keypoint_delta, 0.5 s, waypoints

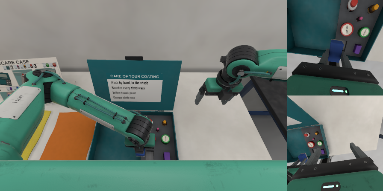R 273 465 300, 0 100 1, 100 0 0, 100. L -15 623 161, 0 100 0, 100 0 -6, 39. Base. Head 0 54. Camera 787, 0 82 58, 100 0 0

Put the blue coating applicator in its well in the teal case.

R499499501501502499501500499 L546568480494499503509500499 B500500500
